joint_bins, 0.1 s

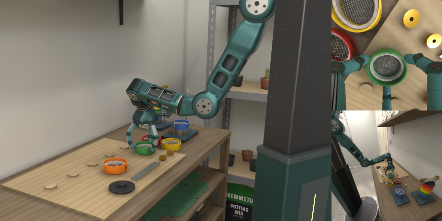R joints -36 19 84 -40 -97 -101, 453 184 41, 0 0 -100, -63 77 0, 77, tips 0 -46 153, 41 24 153, -41 24 153. Torso joints 787. Base. Camera -692 769 509, 83 -49 -25, -50 -86 2

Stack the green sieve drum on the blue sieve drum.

128 128 128 128 128 128 105 128 131 127 123 126 127 132 126 127 128 128 128 128
